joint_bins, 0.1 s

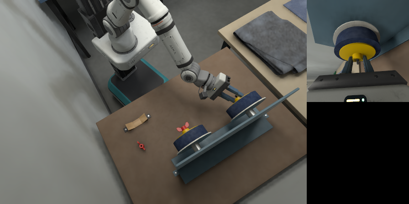R joints -1 32 109 -31 -36 84, 765 77 970, 89 31 -32, -13 -51 -85, 31. Torso joints 420. Camera 804 -323 1729, -34 18 -92, 69 71 -12

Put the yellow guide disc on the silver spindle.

128 128 128 128 128 128 97 128
